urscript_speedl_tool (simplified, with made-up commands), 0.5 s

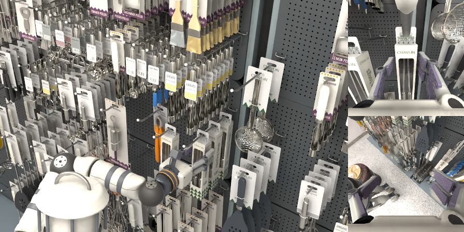R 174 920 760, -19 73 65, 98 14 13, 120. L 103 879 1164, 60 0 80, 80 0 -60, 57. Camera 2050, 2 54 84, 100 -3 0

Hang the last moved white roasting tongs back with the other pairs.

right: speedl(in_tool([0.000, 0.000, 0.000, 0.00, 0.00, 0.00]), a=5)
right: rq_move(0)
left: speedl(in_tool([0.000, 0.001, -0.050, 0.00, 0.00, 0.00]), a=5)
left: rq_move(132)
